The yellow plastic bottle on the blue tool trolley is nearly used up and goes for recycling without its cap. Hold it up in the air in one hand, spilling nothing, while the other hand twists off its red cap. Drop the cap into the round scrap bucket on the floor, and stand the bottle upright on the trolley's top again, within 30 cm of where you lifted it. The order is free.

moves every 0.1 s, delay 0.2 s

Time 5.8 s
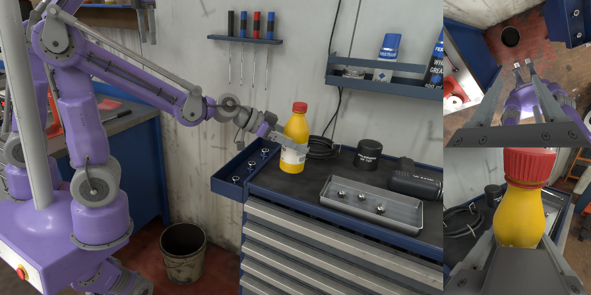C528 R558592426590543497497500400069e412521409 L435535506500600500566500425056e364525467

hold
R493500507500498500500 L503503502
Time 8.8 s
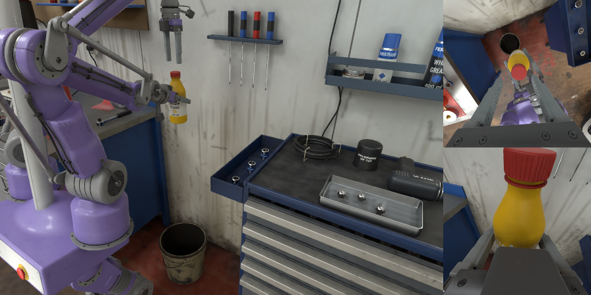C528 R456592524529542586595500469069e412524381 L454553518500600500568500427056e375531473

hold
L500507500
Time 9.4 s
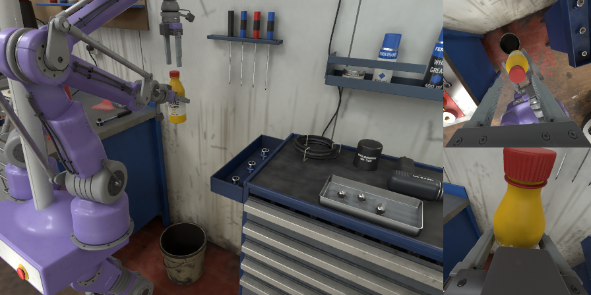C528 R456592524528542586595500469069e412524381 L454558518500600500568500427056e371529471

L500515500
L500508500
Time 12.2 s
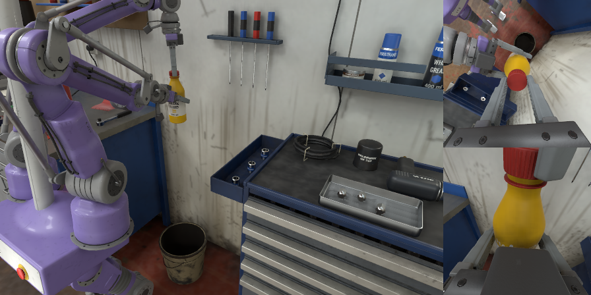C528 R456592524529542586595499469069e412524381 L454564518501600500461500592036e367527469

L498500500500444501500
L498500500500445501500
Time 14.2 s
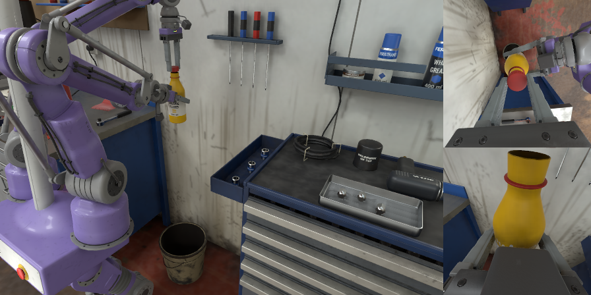C528 R456592524528542586595500469069e412524381 L453558518500600500445500416036e370528471

R526499477500509500500 L486503537500499500500
R535499469500513500500 L485516538
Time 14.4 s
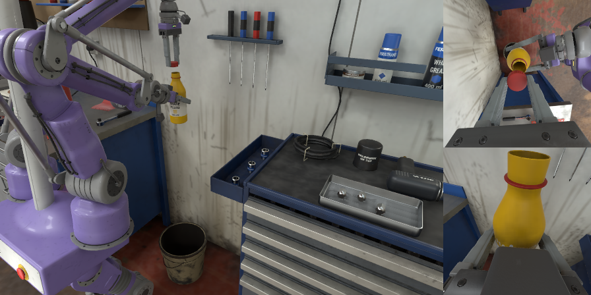C528 R458592522530542586594500467069e412524380 L452556522500600500445500416036e372529472

R540500463500515500500 L487530532
R543500461500515500500 L490541525501499500500
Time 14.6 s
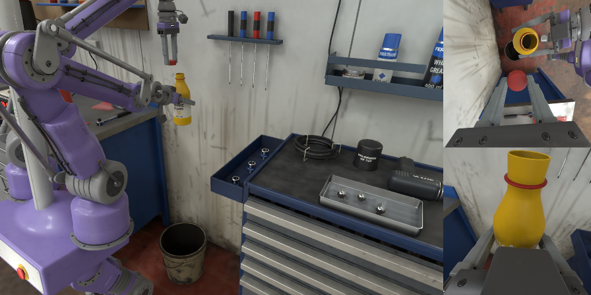C528 R466592515538542582591500458069e407526376 L448558532500600499446500416036e372530476

R544499460500516500500 L495548515
R544500460500516499500 L498552507500499500500
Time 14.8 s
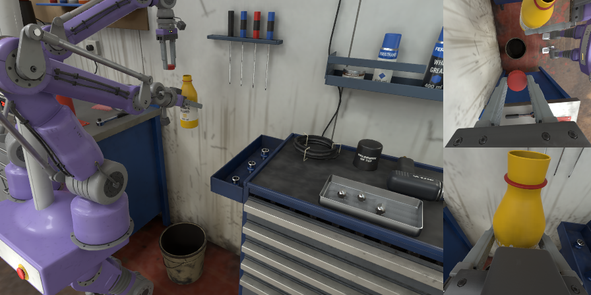C528 R475592507547542578586501448069e402527374 L446567538500600500447500415036e369529475

R544500459500516499500 L499554502500498501500
R544500459500516500500 L499555501
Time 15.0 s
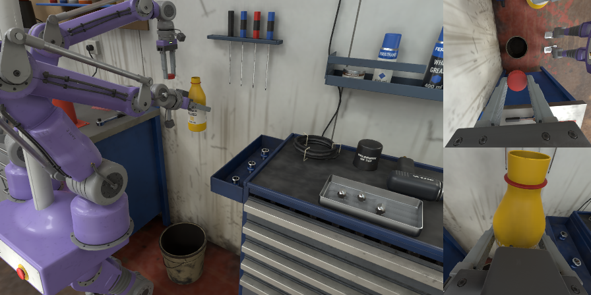C528 R484592499555542572579500439069e397528373 L445578539500600500447500415036e366528474

R543499459499516500500 L500555500500499500500
R543499459499516500500 L500555500500499500500
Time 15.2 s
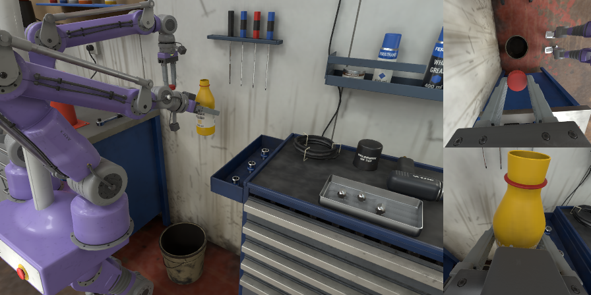C528 R493592490563542566572500431069e392529375 L445590540500600500448500414036e365527473

R543500459500516500500 L500554500500498500500
R543500459500516500500 L500554500500498500500
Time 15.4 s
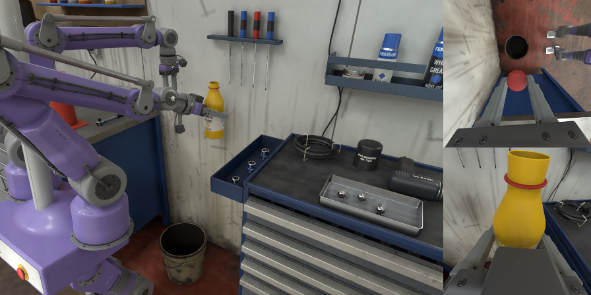C528 R502592482570542558564500423069e389529379 L445602540500600500449500414036e366528473

R543500459500516500500 L501555500
R543500458500516500500 L500555500500499500500
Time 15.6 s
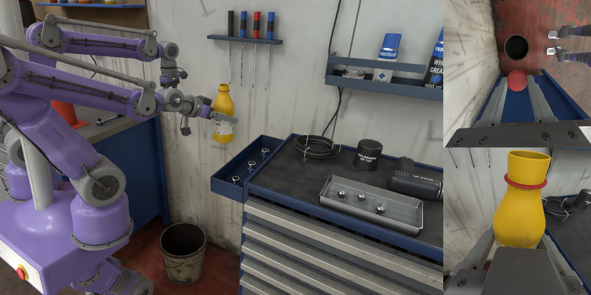C528 R509592476574542552557500418069e388529381 L445611540500600500450500413036e366528474

R543500458499516500500 L500554500500498500500
R542499458499516500500 L500554500
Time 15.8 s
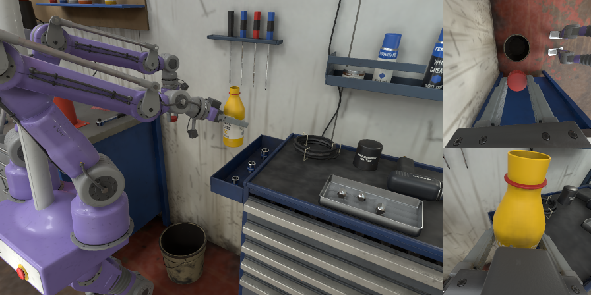C528 R520592465581542541545501411069e388527389 L445625540500600500451500413036e370530477

R542500458500516500500 L501555500500499500500
R542500458500516500500 L500555500500498500500
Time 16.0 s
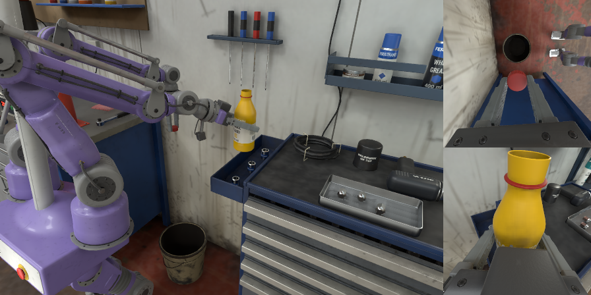C528 R528592456585543532535500406069e391525395 L445637540500600500452500412036e373532480

R542500458500516500500 L500554500
R541500458499516500500 L500554500500499500500
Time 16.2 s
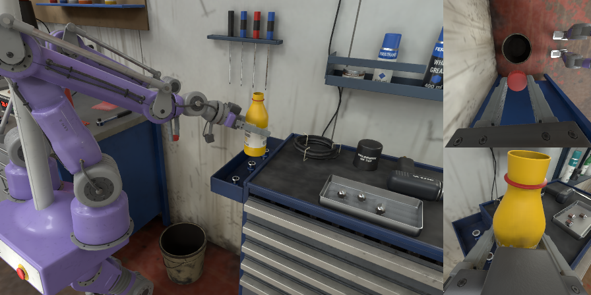C528 R535592450587542525527501404069e393524397 L445646540500600500453500412036e375534482

R539502459499515500500 L500554500500499500500
R537505462500514499500 L500555500499498500500
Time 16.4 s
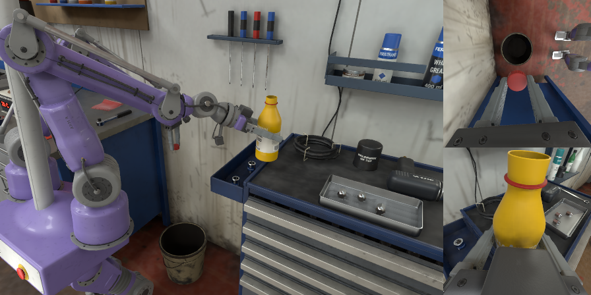C528 R546592439590543512513500401069e401522404 L445661540500600501454501411036e382540487

R528515471500511499500 L500555500
R518524482500507500500 L500555500500499500500
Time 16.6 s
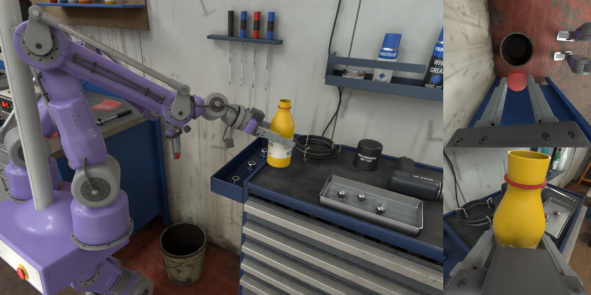C528 R553593431591542503503500400069e408521407 L445672540500600500455500411036e387546492

R508525492500504500500 L500554500500498500500
R502522498 L500554500
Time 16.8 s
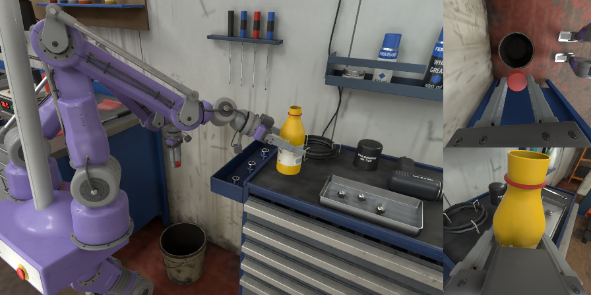C528 R558598427591542498498500400069e415521409 L445684540500600500456500410036e391554496

R499517500 L500554501500499500500
R500512500 L500555501500499500500
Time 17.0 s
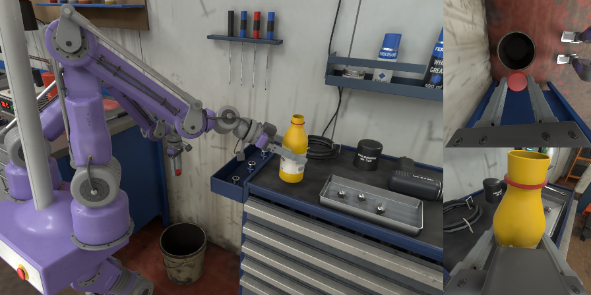C528 R558602426591542497496500400069e420521411 L445696539500600500457500410036e396562499

R500506500500500501500 L500555500500498500500
R500502501500500501511 L500554500
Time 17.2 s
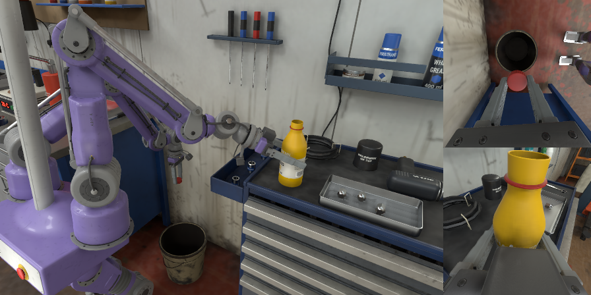C528 R558605426591542497496500400069e422521411 L445708540500600500458500409036e399571503

R499501500500500500500 L500552500500499500500
L500548500500499500500
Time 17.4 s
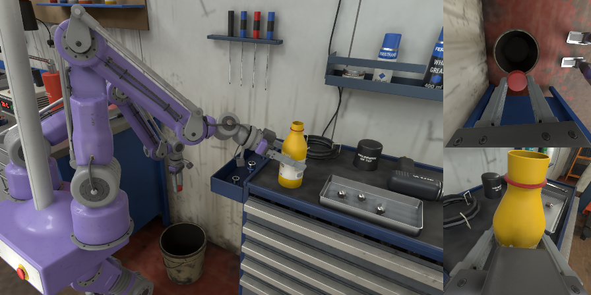C528 R558605426591542497496500400069e422521411 L445720540500600500459500409036e402581505

R500500500 L500537500500499500500
L500525500500499500540
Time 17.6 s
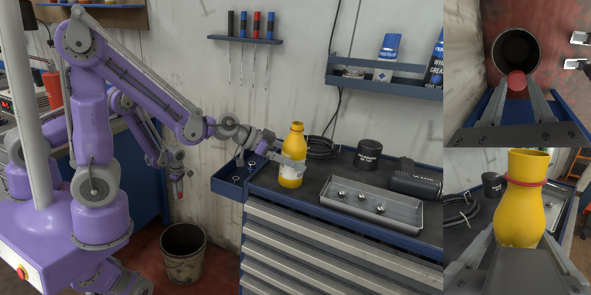C528 R558606426591542497496500400080e422521411 L445730540500600500460500409036e404591506

L500512500500499500540
L500504500500500500540
